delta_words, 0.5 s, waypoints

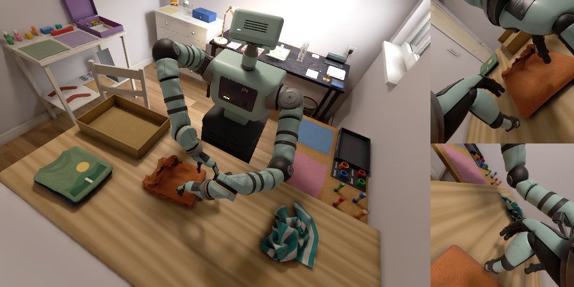R 53 706 449, 3 99 -16, 91 -9 -40, 58, tips 13 4 105, 18 75 105, 3 75 105. L -4 701 348, -10 99 3, 94 10 -31, 57, tips 12 -5 104, 18 -74 105, 3 -74 105. Base. Camera 794, 9 75 66, 99 -12 0

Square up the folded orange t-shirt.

R left 24 down 11 away 37 tipaway 11 ccw 4 tipleft 6 open 1t500500500i500500500m500500500 L right 1 tipaway 0 open 1t500500500i500500500m500500500 B500501500
